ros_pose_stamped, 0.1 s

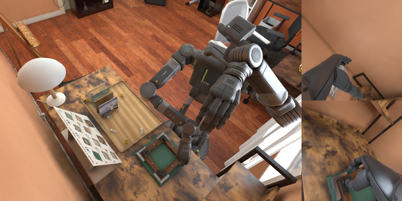R 436 69 84, 1 1 -100, 91 41 1, 30, tips 15 24 124, 24 69 126, 6 70 125, -10 40 66, -22 39 60. L 569 40 710, 59 0 -81, -81 0 -59, 96, tips 15 12 123, 21 -106 124, 4 -106 125, -13 -107 122, -28 -104 102. Base. Camera 893 35 1145, -53 -27 -81, -56 82 8
right_pose: {position: {x: 0.4364, y: 0.0685, z: 0.0844}, orientation: {x: 0.545, y: 0.838, z: 0.006, w: 0.000}}
right_gripper: {position: 0.0304}
right_thumb: {thumb_x: 0.0150, thumb_y: 0.0241, thumb_z: 0.1244}
right_index: {index_x: 0.0237, index_y: 0.0694, index_z: 0.1256}
right_middle: {middle_x: 0.0062, middle_y: 0.0695, middle_z: 0.1252}
right_ring: {ring_x: -0.0098, ring_y: 0.0400, ring_z: 0.0660}
right_little: {little_x: -0.0216, little_y: 0.0388, little_z: 0.0598}
left_pose: {position: {x: 0.5688, y: 0.0399, z: 0.7097}, orientation: {x: -0.673, y: 0.672, z: -0.218, w: 0.219}}
left_gripper: {position: 0.0960}
left_thumb: {thumb_x: 0.0150, thumb_y: 0.0120, thumb_z: 0.1231}
left_index: {index_x: 0.0211, index_y: -0.1057, index_z: 0.1242}
left_middle: {middle_x: 0.0040, middle_y: -0.1062, middle_z: 0.1253}
left_ring: {ring_x: -0.0126, ring_y: -0.1069, ring_z: 0.1215}
left_little: {little_x: -0.0282, little_y: -0.1044, little_z: 0.1022}
base: {forward: 0.0000, left: 0.0000, turn_left: 0.000}

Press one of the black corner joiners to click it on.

right_pose: {position: {x: 0.4361, y: 0.0679, z: 0.0674}, orientation: {x: 0.545, y: 0.838, z: 0.006, w: 0.000}}
right_gripper: {position: 0.0302}
right_thumb: {thumb_x: 0.0151, thumb_y: 0.0238, thumb_z: 0.1249}
right_index: {index_x: 0.0237, index_y: 0.0696, index_z: 0.1256}
right_middle: {middle_x: 0.0062, middle_y: 0.0693, middle_z: 0.1255}
right_ring: {ring_x: -0.0106, ring_y: 0.0400, ring_z: 0.0657}
right_little: {little_x: -0.0208, little_y: 0.0389, little_z: 0.0596}
left_pose: {position: {x: 0.5689, y: 0.0397, z: 0.7096}, orientation: {x: -0.673, y: 0.673, z: -0.217, w: 0.219}}
base: {forward: -0.0002, left: -0.0001, turn_left: 0.000}
